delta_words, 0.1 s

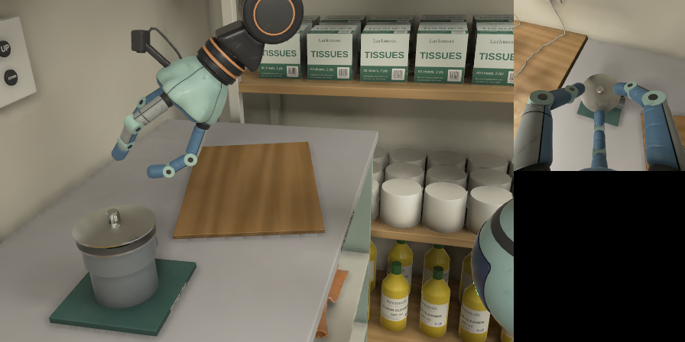R -175 271 665, -74 67 -9, 30 43 85, 50, tips 0 -33 147, 28 16 147, -29 16 146. Base. Camera 493, -2 42 91, 100 6 0

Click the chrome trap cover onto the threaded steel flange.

R right 5 up 3 tipleft 2 close 1t500500500i500500500m500500500 B500500500
